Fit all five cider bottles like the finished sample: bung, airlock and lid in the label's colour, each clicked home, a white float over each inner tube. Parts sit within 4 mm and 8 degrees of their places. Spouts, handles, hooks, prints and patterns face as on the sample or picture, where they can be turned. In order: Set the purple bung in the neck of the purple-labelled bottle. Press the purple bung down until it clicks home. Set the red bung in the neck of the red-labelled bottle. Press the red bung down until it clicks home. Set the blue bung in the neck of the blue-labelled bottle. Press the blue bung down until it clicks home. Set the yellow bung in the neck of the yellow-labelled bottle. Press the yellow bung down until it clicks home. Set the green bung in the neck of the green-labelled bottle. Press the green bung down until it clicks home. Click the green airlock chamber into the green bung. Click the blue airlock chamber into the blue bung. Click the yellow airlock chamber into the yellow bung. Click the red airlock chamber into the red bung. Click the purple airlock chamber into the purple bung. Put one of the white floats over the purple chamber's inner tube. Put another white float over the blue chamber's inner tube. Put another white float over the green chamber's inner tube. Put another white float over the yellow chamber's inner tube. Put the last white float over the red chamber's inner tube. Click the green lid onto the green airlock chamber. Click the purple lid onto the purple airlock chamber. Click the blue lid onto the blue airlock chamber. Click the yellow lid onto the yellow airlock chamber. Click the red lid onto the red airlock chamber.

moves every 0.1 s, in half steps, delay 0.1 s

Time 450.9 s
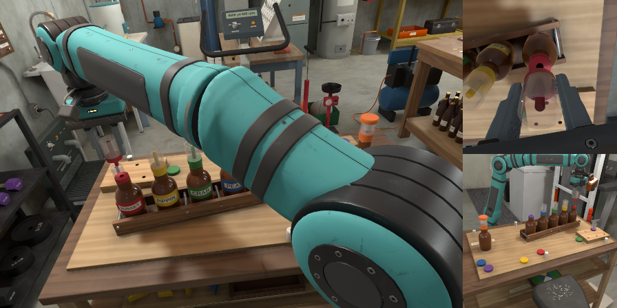C534 R429583382500600500402500479035

R502532498
R502540498
R502536498
R502530498
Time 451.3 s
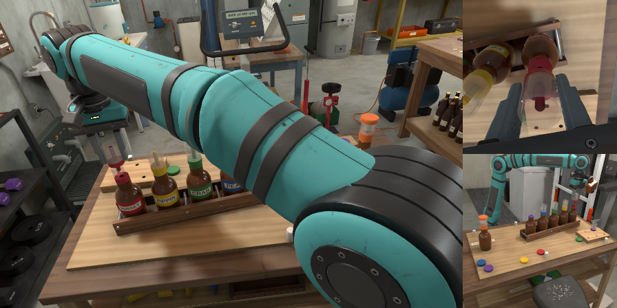C534 R429587382500600500402500479035

R502526498
R502526498
R503534496
R501538496
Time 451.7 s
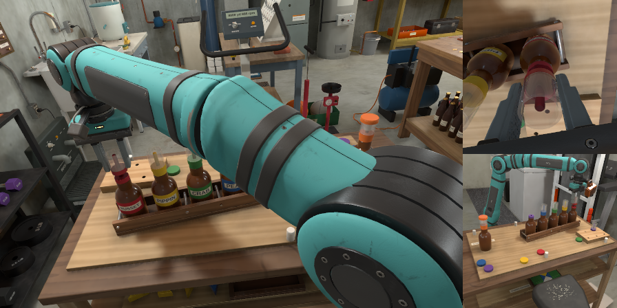C534 R429592382500600500402500479035

R501536496
R502534498
R500536498
R500534498
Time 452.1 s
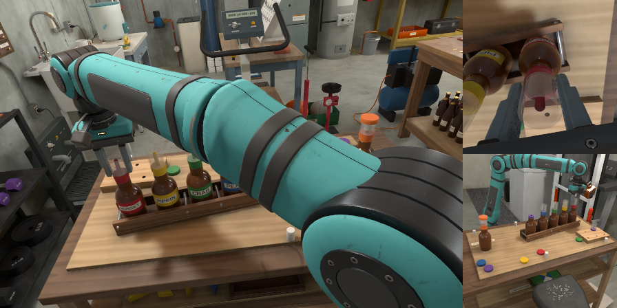C534 R429595382499600501402499479035

R500524498
R502510498
R502502498
R502494498
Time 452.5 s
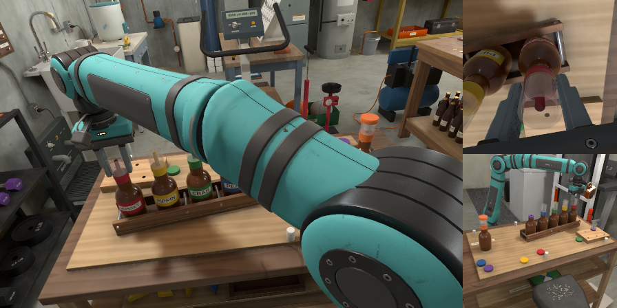C534 R429595382500600500402500479035

R502492498
hold
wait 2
R502492498502500500514
hold
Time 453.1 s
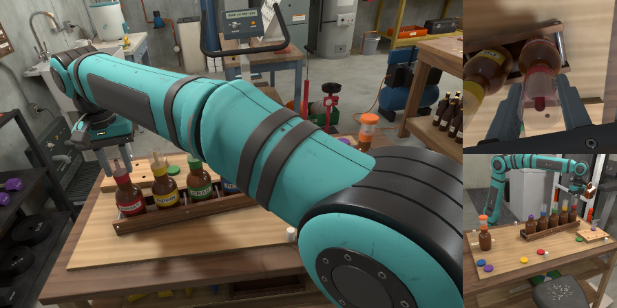C534 R429595382500600500402500479035

hold
hold
R501490496
R503476496
R503452496
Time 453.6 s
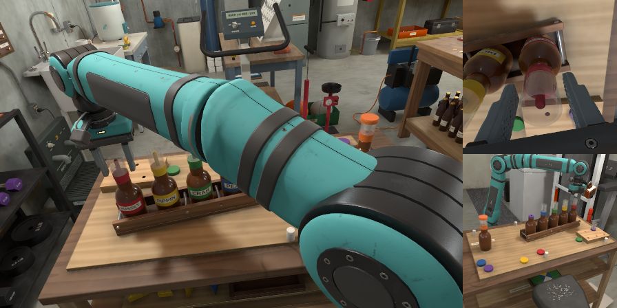C534 R429594382500600500402500479049

R502426498
R497414504
R492418513
R480446533500502500500
